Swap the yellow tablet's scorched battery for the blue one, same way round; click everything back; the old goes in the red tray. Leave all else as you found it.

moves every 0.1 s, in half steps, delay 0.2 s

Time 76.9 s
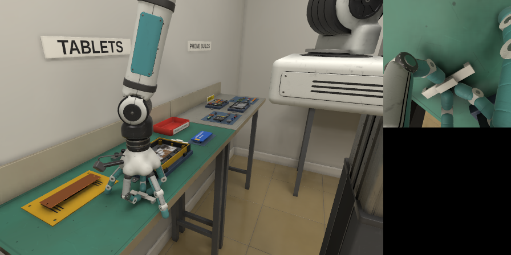C520 R466598378500600499546501589022t500482633i598468641m511515633r489515633l404468641e503440381

R502442501i504499497l495499497
R505426504t500501500i516495488m499498500r501498500l483495488
R504436511500498500500t500502499i514495489m499499499r501499499l485495489
R503458518500494500500t500503498i505498496m498498498r502498498l495499496
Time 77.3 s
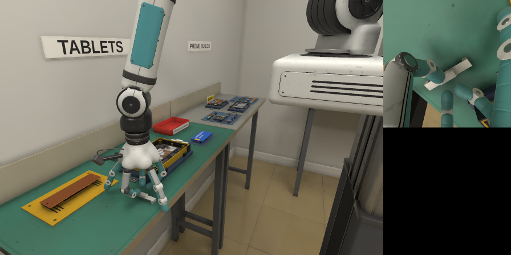C520 R466587378500600499546501589021t500482633i602467638m511515633r489515633l397467638e507431381

R498476524501484498500t500501500i504499496m500499500r500499500l497499497
R499484528500474497500l497499497
R500490531498468499500t500499501m500500501r500500501
R501492533500464500500
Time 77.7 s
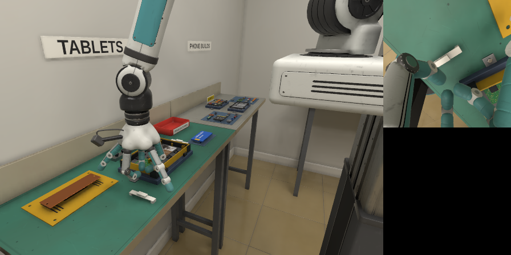C520 R466581382501600500538500593018t500484632i610464631m510514632r490514632l390464632e510426384

R501496533501462498500
R502498531501460498500
R501498533500462500500
R501498533498462499500
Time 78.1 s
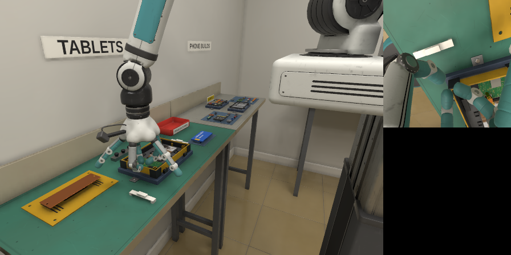C520 R465580388502600500512500599018t500483632i613464629m510514632r490514633l387463629e510426388

R500498531500462497500
R500498531501462498500
R501498533501462498500
R501498533500462500500
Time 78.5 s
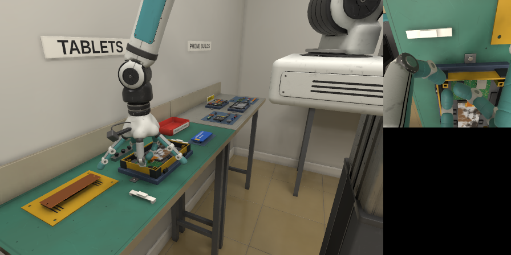C520 R465580396503600500479500598018t500483632i613464629m510514632r490514633l387463629e510427392

R501498533500462500500
R501498533501462498500
R500498531501462498500
R500498531502462501500
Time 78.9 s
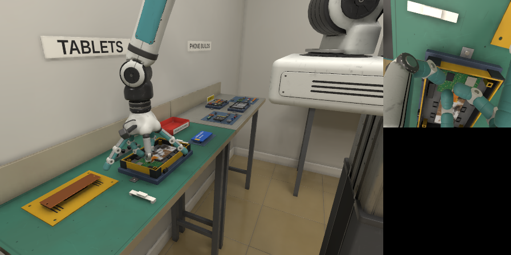C520 R465580403504600501452501588018t500483632i613464629m510514632r490514633l387463629e510427396

R501498533502462501500
R501498533501462498500
R501500533501462498500
R501500533501462498500
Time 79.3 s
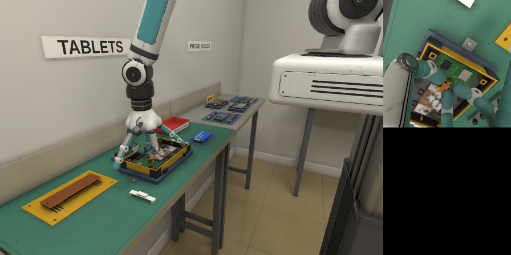C520 R465580409503600503432500573018t500483632i613464629m510514632r490514633l387463629e511428399

R502500531503464500500
R501502530502470501500
R501506527500480500500
R500508521500490500500
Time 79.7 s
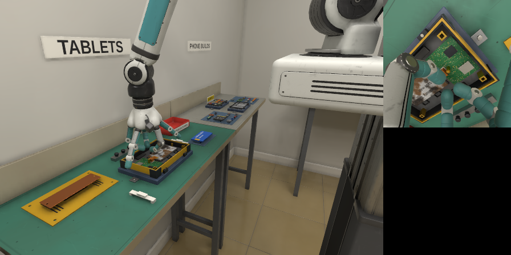C520 R464581416503600505413500550018t500483632i613464629m510514632r490514633l387463629e511429403

R502506513500496500500
hold
hold
hold
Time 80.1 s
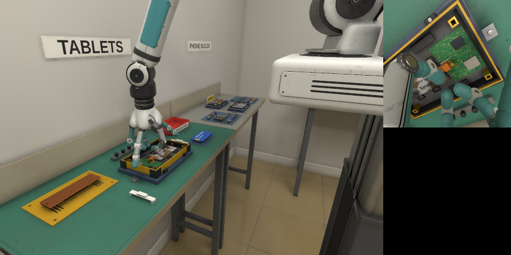C520 R464582419503600505411500546018t500483632i613464629m510514632r490514633l387463629e510430404

R503506500
R506518500
R507528498
R507534498
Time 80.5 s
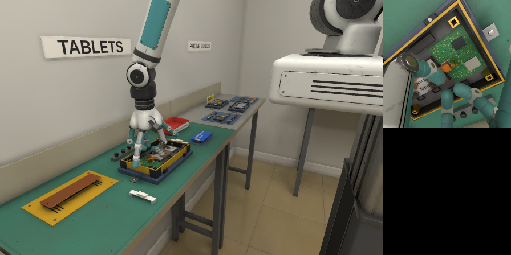C520 R464584419503600505411500546018t500483632i613464629m510514632r490514633l387463629e509431404

R504530498
R503524500
R503516500
R504512501t500501500m499499500r501499500
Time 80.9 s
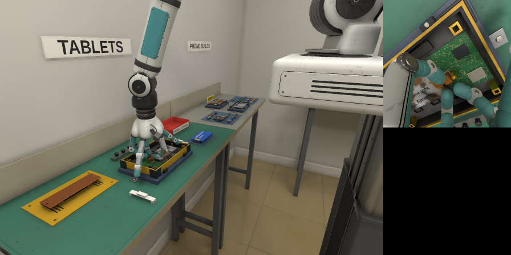C520 R465591418503600505411500546018t500483632i613464629m510514632r490514633l387463629e506436405

R502506501t500505500m497496500r503496500
R502504501
Rt500505500m497496500r500501500
Rt500504496i499500501m497496496r503496496l501500501
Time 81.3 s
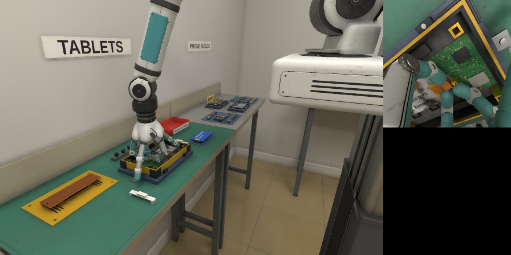C520 R465593419503600505411500546013t500486633i613464629m508512633r491512633l387463629e506438405

Rt500514487i498500502m492488488r509487488l505502504
Rt500522477i495501504m487482479r514480479l506502505
Rt500519482i494502505m489484483r512483483l506502505
Rt500518483i494502505m489484484r511484484l506502505
Rt500520481i494502505m488483482r512482482l506502505
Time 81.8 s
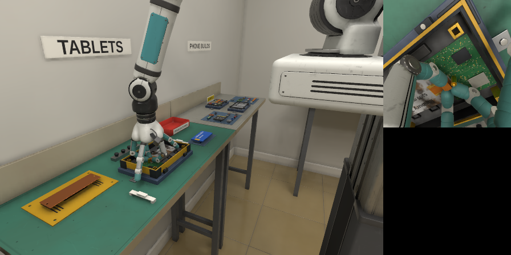C520 R465593418503600505411500546011t500487632i609464632m508511632r492512632l392465633e506438405

Ri494502504l506502504
Rt500521480i494502504m488482481r512482481l506502504
R503496503t500521479i494502504m487482480r513481480l506502504
R503492503i494502504l506502504
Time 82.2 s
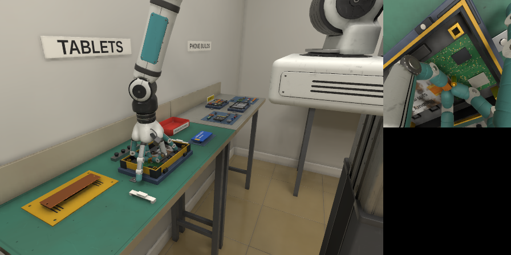C520 R465593418503600505411500546011t500487632i602467637m508511632r492512632l399467638e506438405

R503488503t500522477i494502504m486481478r513480478l506502504
R504484501t500523475i494502504m486480477r514479477l506503504
R503484500i494502503l506503503
R502488501i495502503
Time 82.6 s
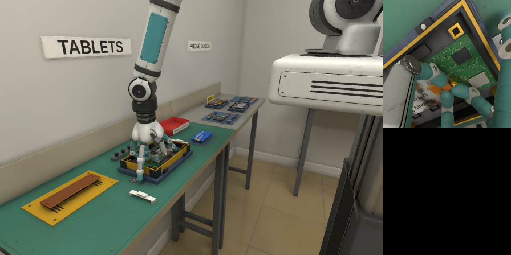C520 R465592419503600505411500546011t500487632i595469642m508511632r492512632l403468641e506436405

R502490501l503501502
R503488500i498501501l503501502
R503484500
R502482501t500523476l501500500
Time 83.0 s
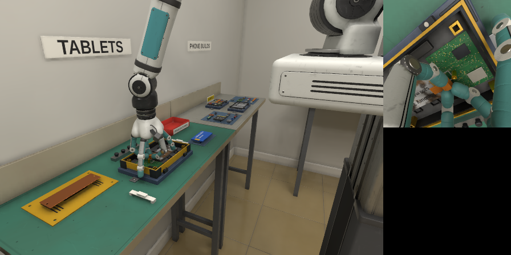C520 R465589419503600505411500546011t500488632i590471645m508511632r492512632l408470644e507435405

R502486501
Rl501500500
hold
hold
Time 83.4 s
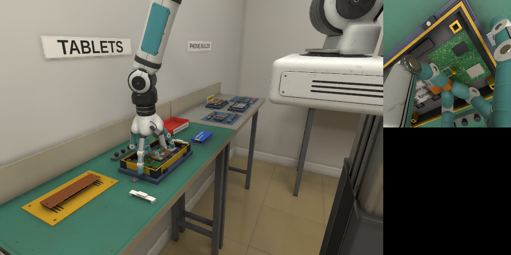C520 R465587419503600505411500546011t500488632i589471645m508511632r492512632l410471645e508433405

R503486500t500520479m488482480r512481480
R500474494t500518483i499500500m489484483r510483483
R489474470t500515486m490486486r509485486
R479482445498500496500t500514487m491487487r508486487
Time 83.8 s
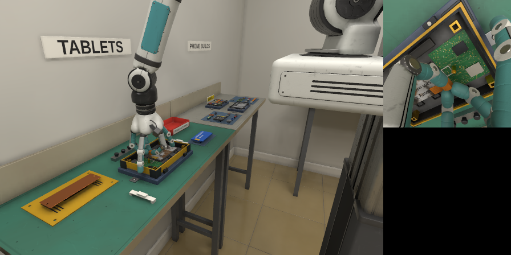C520 R465584418503600505411500546011t500487632i589471645m508511632r492512632l411471645e509431404

R468490420494500492500t500513488i501500500m492488488r508487488
R460496408491500492500t500512489m492489489r507487489
R458498401489500491500t500512490m493489490r507488490
R458498401489500491500
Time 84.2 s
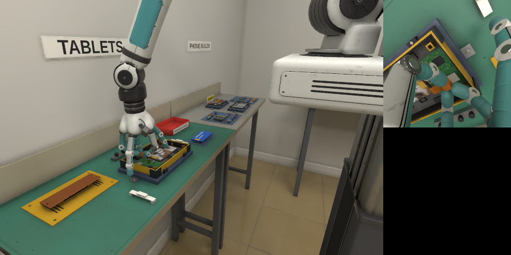C520 R457582400508600501411507545011t500487632i589471645m508511632r492512632l411471645e507433395

R458498401489500491500t500511491m493490491
R459500404489500491500r506489490
R463514411491500492500
R470532424494500495500
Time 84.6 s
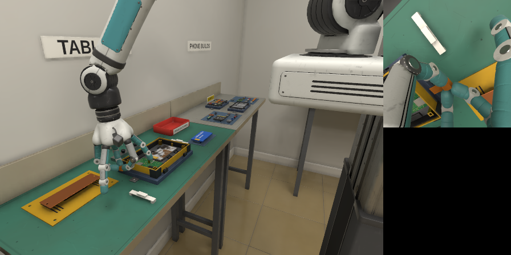C520 R447583378515599494412516545011t500487632i589471645m508511632r492512632l411471645e502440385

R482548450r506489491
R491558477497500500500m494490491
R500552494
R502538501
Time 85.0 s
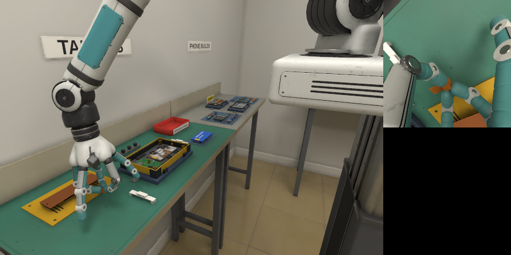C520 R443592369518598492413519545011t500487632i589471645m508511632r492512632l411471645e498452380

R502522501
R503512503
R503506503
hold
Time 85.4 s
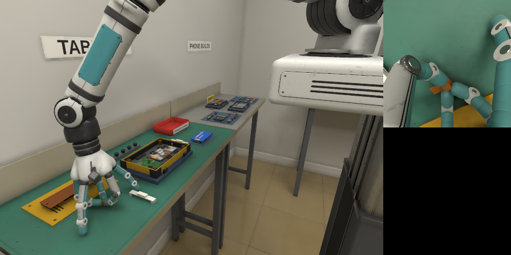C520 R443598369517598491412519544011t500487632i590471645m508511632r492512632l411471645e496457380

hold
R502498501
hold
hold
hold
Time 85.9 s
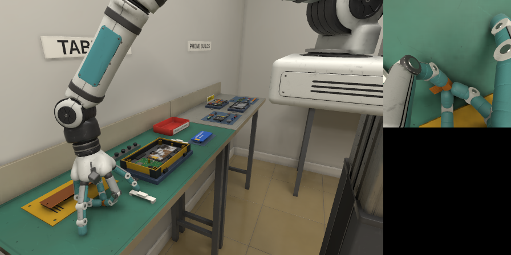C520 R443598369518598491413520544011t500487632i590471645m508511632r492512632l411470645e496457380

R503498500500500500500
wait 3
Rt500510492m494491492
Rt500505496m497495496r503495496
Rt500499500i500499500m500499500r500499500
Ri500499500m500501500r500501500
Ri500501500m501501500r499501500
Rt500500499i500501500
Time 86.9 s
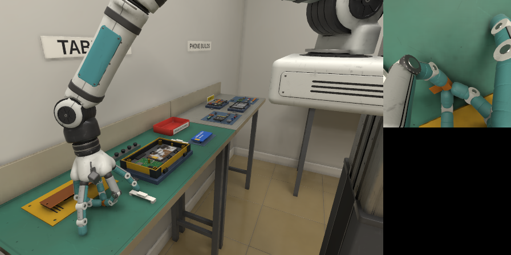C520 R443598369518598491413520544013t500485632i589470645m508511633r491512632l411470645e496457380

Rt500499499m501501499r499501499
Rt500497499m502503499r498503499
Rt500497500m502502500
Rt500498500r499501500
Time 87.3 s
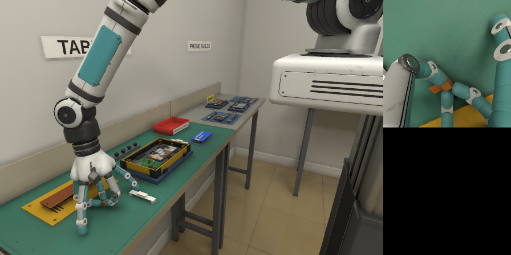C520 R443598369518598491413520544016t500484632i589471645m509513632r491513632l411470645e496457380

hold
R503492503t500501500
R504484501
R504464501i504499498l496498498
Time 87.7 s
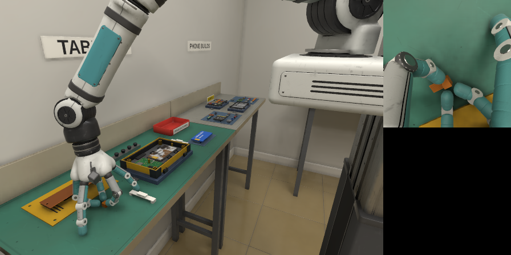C520 R443598369518598491413520544020t500482632i590471645m510514632r489515632l411471645e496457380

R506438502t500499501i513496493r500500501l487496493
R507424514i513496492l484495491
R515426529i515495489l486496491
R523444546500500500500i511496492l490497492
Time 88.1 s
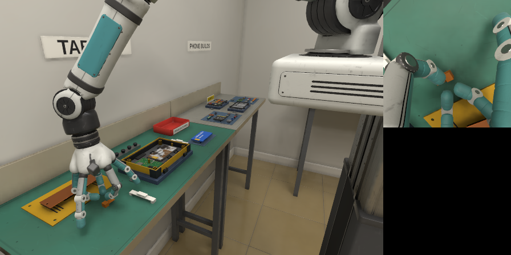C520 R443589369517598491412519544020t500482632i597468641m510514632r489515632l403468641e499447380

R530466560i509497493
R527484557i505498496l496499497
R519494540l494498494
R512498520i501500499l496499496
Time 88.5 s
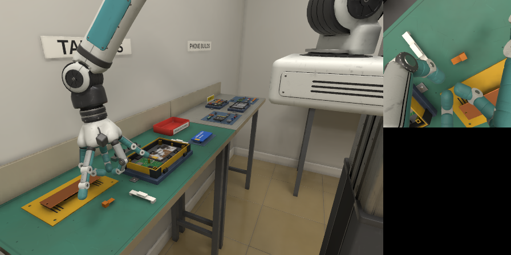C520 R449579381517598491412519544020t500482632i612464630m510514632r489515633l392465634e503438387

Rl497499497
hold
Ri502499498
hold
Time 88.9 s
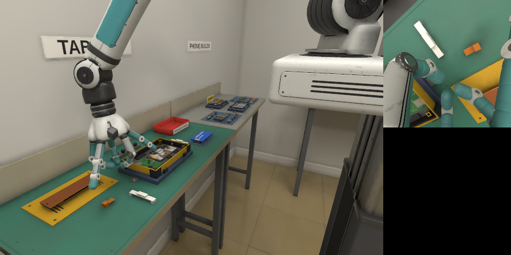C520 R450579383517598491412519544020t500482632i611464631m510514632r489515633l387463629e504437388

Rt500496503m503503503r498503503
Rt500479513m512517513r488516513
Rt500460517m528538518r473538518
Rt500441511m536550511r464550511
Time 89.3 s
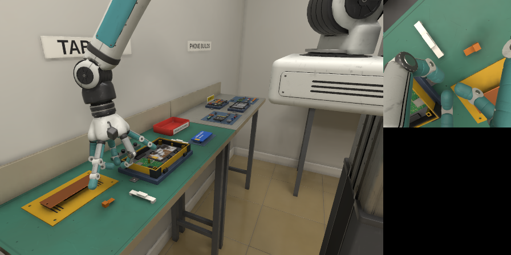C520 R450579383517598491412519544032t500475638i613463629m514519637r486519638l387463629e504437388

Rt500453502m528538502r472538501
Rt500469496m517524496r482524495
hold
hold
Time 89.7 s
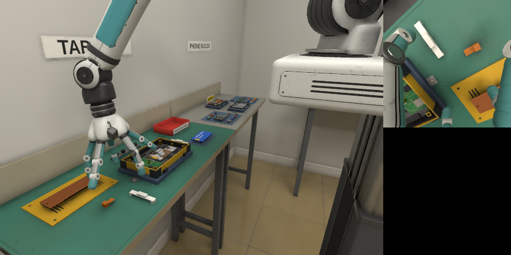C520 R450579383517598491412519544157t500413648i613463629m551570648r449570648l387463629e504437388

R503498503t500500499r499501499
R508498515t500509500m499498499r502497500
R513498527500500503500t500512500m496495499r504494500
R518498537502500504500t500512500m495492500r506493500
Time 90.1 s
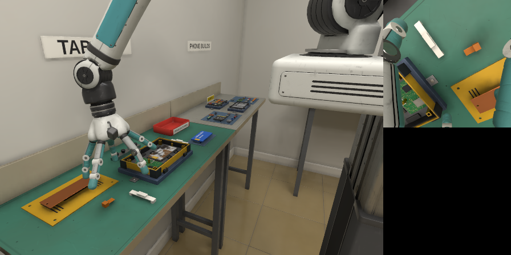C520 R450579385517598491412519544158t500413647i613463629m552572647r448571647l387463629e504437389

R520496544503500505500t500508500m494492500r506492500
R522498548503500505500t500506500m494492500r506492500
R523498546503500505500t500504500m494491500r506491500
R523498546t500504500m494491500r506491500
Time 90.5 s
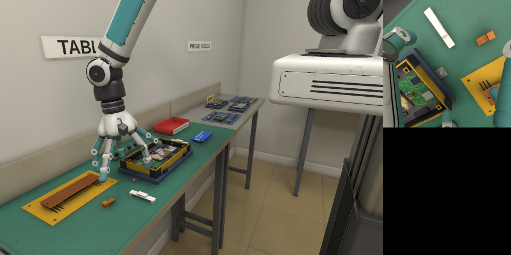C520 R455579395513599493412515545132t500427647i613463629m544560647r456560647l387463629e506434393

R523498546502500504500t500505500m494491500r506491500
R524498549503500505500t500506500m493491500r506492500
R522496548503500505500t500507500m493491500r507491500
R523498546503500505500t500507500m493491500r507491500
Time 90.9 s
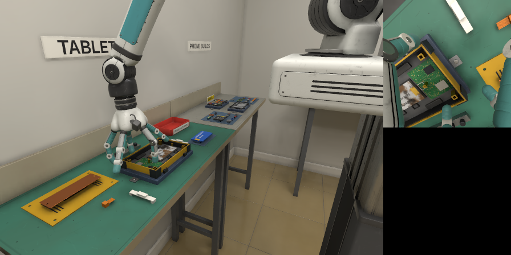C520 R459579403510599495411512545113t500433647i613463629m537551647r463551647l387463629e508431398

R523498546503500505500t500508500m493491500r507491500
R523498546503500505500t500508500m493491500r507491500
R522498548503500505500t500508500m493491500r507491500
R523498546503500505500t500508500m493491500r507491500
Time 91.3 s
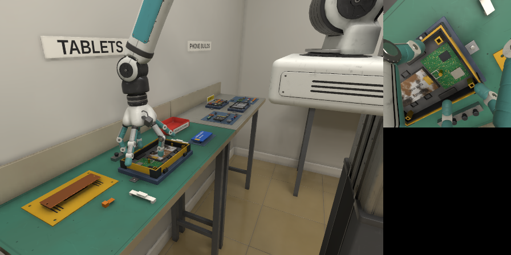C520 R463578413506600497411507545089t500442647i613463629m529540647r471540647l387463629e511429403

R523498546502500504500t500509500m497495500r503495500
R522498548502500504500t500510500m497496500r503496500
R522500548503500505500t500511500
R522502548503500505500t500503499i499500501m497496499r503496499l501500501
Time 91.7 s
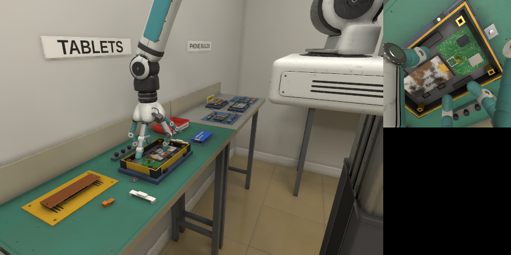C520 R468579425502600498411503545066t500455647i613463629m523532647r477532647l387463629e513427409

R523504544t500509497i497501503m494492497r506492497l504501504
R518508537502500501500t500503500i499500500m501500500r500500499l500501500
R513510527502500501500t500505499i499500500m499498499r501498499l501501501
R508506515t500499501i502500498m503504501r497504501l498500498
